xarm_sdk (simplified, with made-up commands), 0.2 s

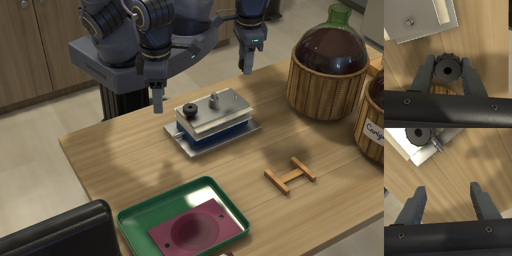R 466 -344 156, 1 0 -100, 71 -71 0, 58. L 496 -71 138, -1 0 -100, -84 55 1, 34. Camera 1163 -922 835, -54 53 -65, 70 71 0
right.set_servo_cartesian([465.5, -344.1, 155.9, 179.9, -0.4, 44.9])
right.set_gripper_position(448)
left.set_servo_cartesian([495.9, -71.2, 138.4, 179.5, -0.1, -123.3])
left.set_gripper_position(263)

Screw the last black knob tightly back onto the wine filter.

right.set_servo_cartesian([447.6, -391.2, 169.8, 180.0, -0.4, 55.4])
left.set_servo_cartesian([506.0, -95.4, 137.6, 179.9, -0.3, -95.8])
left.set_gripper_position(186)
